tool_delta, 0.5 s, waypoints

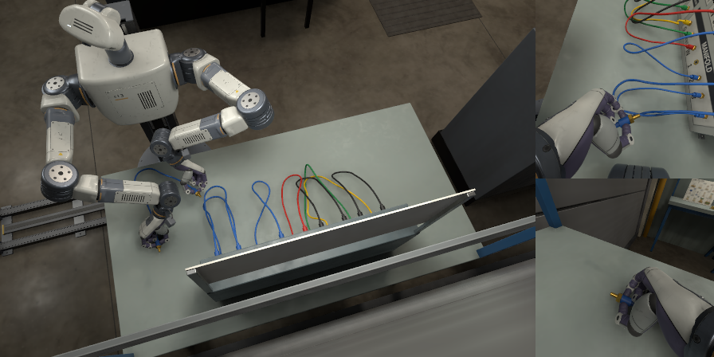R -359 1355 310, 16 89 -42, -93 0 -36, 3, tips 18 32 105, 19 56 107, 6 44 72, -10 40 64, -21 39 57. L -222 1253 471, 2 63 -78, -71 -54 -45, 4, tips 18 -33 107, 18 -57 109, 6 -45 63, -11 -44 55, -22 -42 50. Base. Camera 1350, 2 92 39, 100 -2 0

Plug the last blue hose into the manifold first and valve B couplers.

R500500501500500500497t502521489i504479486m500500495r500500495l500501496 L500500500500500500496t500494497i503514491m500500500r501501500l500500500 B500500500
